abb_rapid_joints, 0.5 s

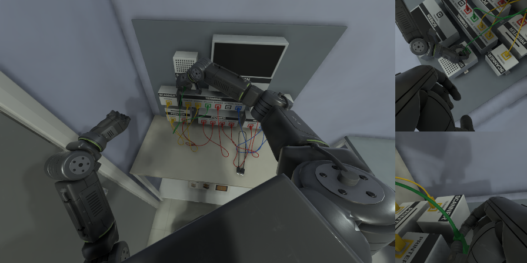R joints 67 38 -60 74 62 -52 -37, 702 -226 1189, 45 -29 -85, 54 84 0, 2, tips 16 28 91, 16 47 92, 5 38 52, -9 37 46, -19 35 42. L joints 11 2 -6 130 33 -62 -102, 539 98 1265, 98 5 -18, -5 100 0, 14, tips 14 -21 90, 14 -58 91, 5 -37 62, -8 -34 55, -18 -33 50. Torso joints 940. Base. Head -25 52. Camera 122 -32 1603, 56 -26 -79, -42 -91 0
T_ROB_R: MoveAbsJ [67.1,38.4,-60.4,74.1,61.7,-51.5,-36.9], vmax, fine, tool0;
T_ROB_R: g_MoveTo 1.8;
T_ROB_R: Set_thumb [15.8,28.2,90.9];
T_ROB_R: Set_index [15.6,47.0,92.4];
T_ROB_R: Set_middle [5.3,38.1,51.9];
T_ROB_R: Set_ring [-8.6,36.6,46.2];
T_ROB_R: Set_little [-18.8,35.5,42.2];
T_ROB_L: MoveAbsJ [10.6,1.7,-6.1,130.0,33.1,-62.3,-101.8], vmax, fine, tool0;
T_ROB_L: g_MoveTo 13.9;
T_ROB_L: Set_thumb [14.1,-20.8,90.4];
T_ROB_L: Set_index [14.1,-58.1,91.4];
T_ROB_L: Set_middle [5.2,-36.6,62.2];
T_ROB_L: Set_ring [-8.1,-34.0,55.0];
T_ROB_L: Set_little [-17.9,-32.9,49.9];
Set_torso [940.4];
Set_base [0.0,0.0,0.0];
Set_head [-24.9,52.0];

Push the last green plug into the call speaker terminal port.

T_ROB_R: MoveAbsJ [66.0,39.3,-61.1,76.8,55.0,-49.3,-32.5], vmax, fine, tool0;
T_ROB_R: g_MoveTo 0.0;
T_ROB_R: Set_thumb [18.8,54.2,69.9];
T_ROB_R: Set_index [21.7,23.0,70.4];
T_ROB_R: Set_middle [5.4,38.2,52.6];
T_ROB_R: Set_ring [-8.7,36.7,46.0];
T_ROB_R: Set_little [-18.6,35.5,42.2];
T_ROB_L: MoveAbsJ [10.7,1.7,-6.1,130.0,33.0,-62.3,-101.9], vmax, fine, tool0;
T_ROB_L: g_MoveTo 14.3;
T_ROB_L: Set_thumb [13.7,-21.2,90.0];
T_ROB_L: Set_index [14.1,-57.9,91.3];
T_ROB_L: Set_middle [5.2,-36.6,62.4];
T_ROB_L: Set_ring [-8.1,-34.8,54.2];
T_ROB_L: Set_little [-17.8,-32.9,50.0];
